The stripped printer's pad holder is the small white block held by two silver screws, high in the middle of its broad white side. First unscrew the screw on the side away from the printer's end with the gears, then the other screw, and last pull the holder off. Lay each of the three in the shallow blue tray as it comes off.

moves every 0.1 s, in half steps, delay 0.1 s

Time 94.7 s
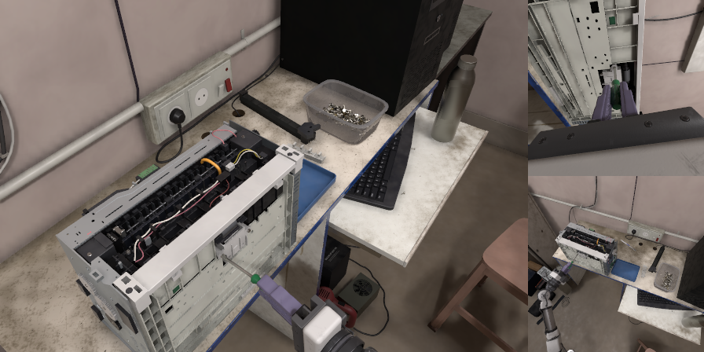C544 R500642343432498574494401492015e623679297

hold
R503502506
hold
R499500506
R495500505
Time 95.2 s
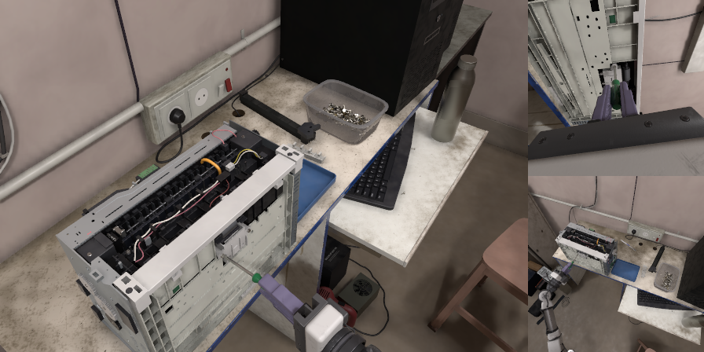C544 R500642343432498573494401492015e623679298

hold
hold
hold
R500500500
R505500493
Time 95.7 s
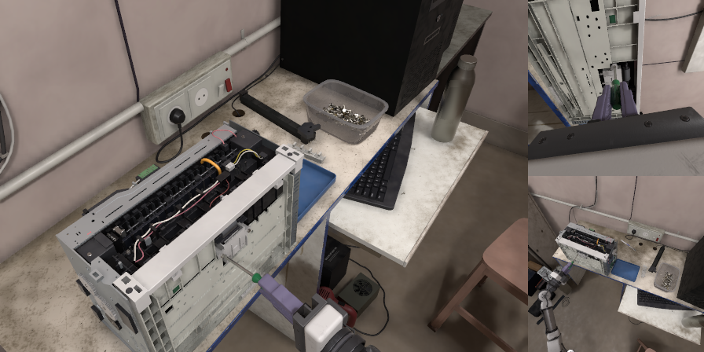C544 R500642343432499574493401492015e623679298

R514500484
R521500481
R514500488
R504500497
hold
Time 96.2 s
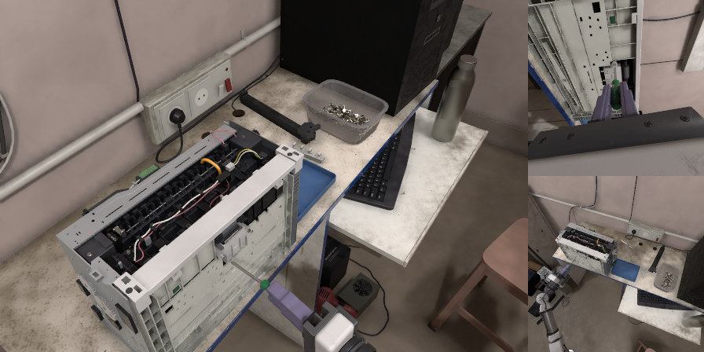C544 R503642340432499574493401492015e625679302

hold
R493500505
R487500510
R485500510
R489498509
hold
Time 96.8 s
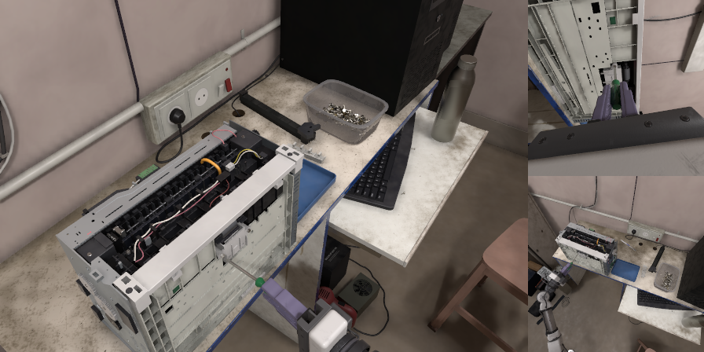C544 R501642342432499574493401492015e623679298

R498500502
hold
hold
R497500504
R495500505
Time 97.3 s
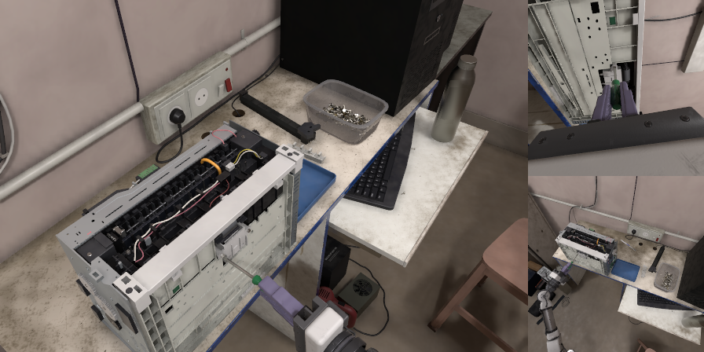C544 R500642343432499574493401492015e623679297

R496500503
hold
R500500502
R499500504
R501500506
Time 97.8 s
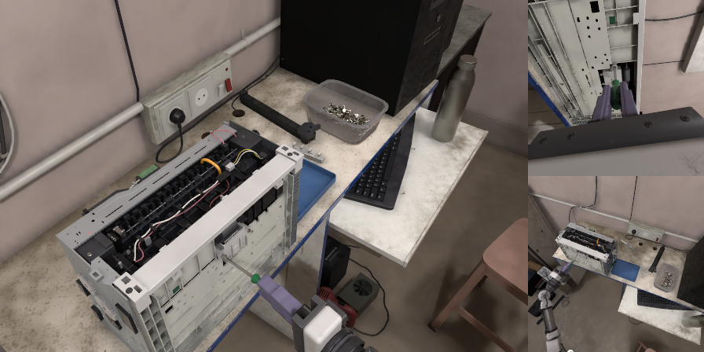C544 R500642343432499574493401492015e623679297

R501502506
R501502506
R501502506
R499502506
R495500505
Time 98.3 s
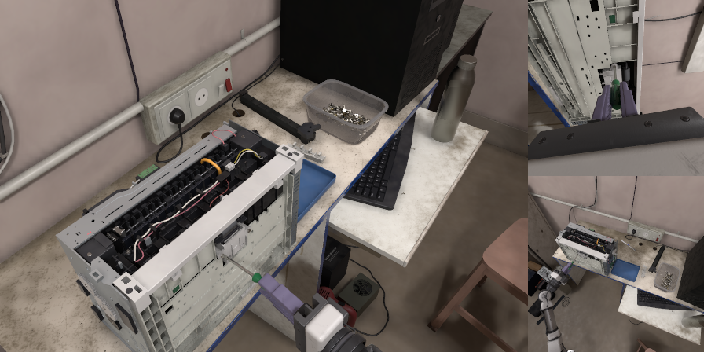C544 R500642343432498573494401492015e623679298

hold
hold
hold
R500502500
R505500493
R514500486
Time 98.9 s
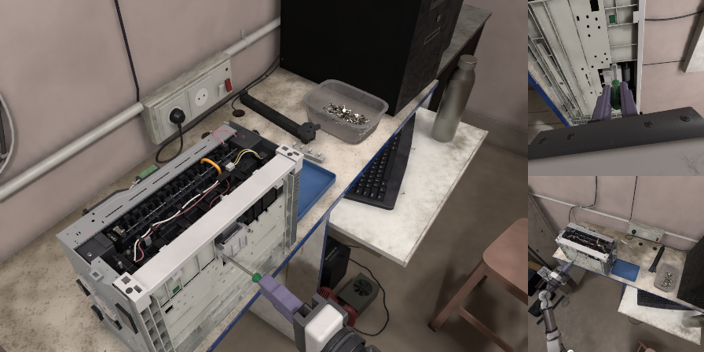C544 R500642343432499574493401492015e623679298

R520500483
R514500488
R505500495
hold
hold
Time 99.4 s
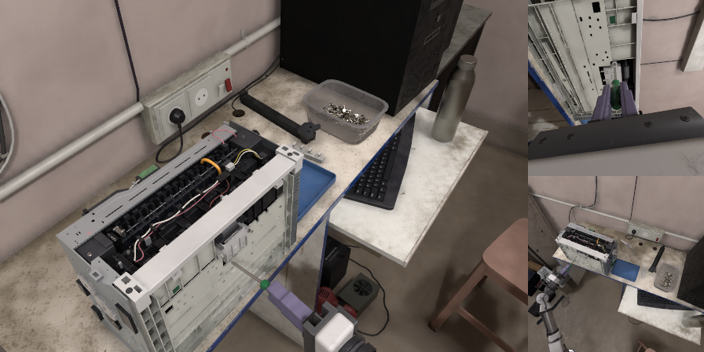C544 R503642340432499574493401492015e625679301

R493500505
R487500510
R485498510
R489498509
R493500505
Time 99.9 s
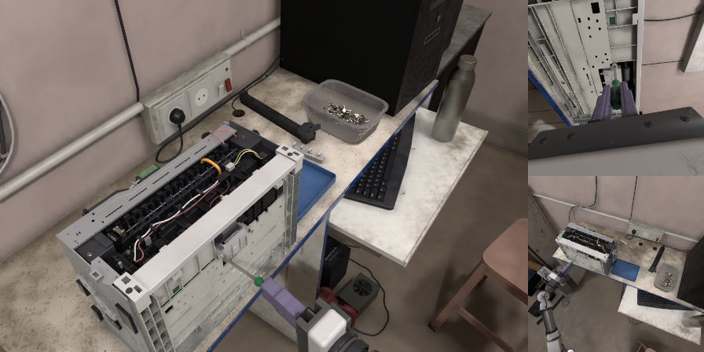C544 R501642342432499574493401492015e623679297

hold
R500500500
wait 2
R498500502e496498501
R496500503e494498499
Re494498497
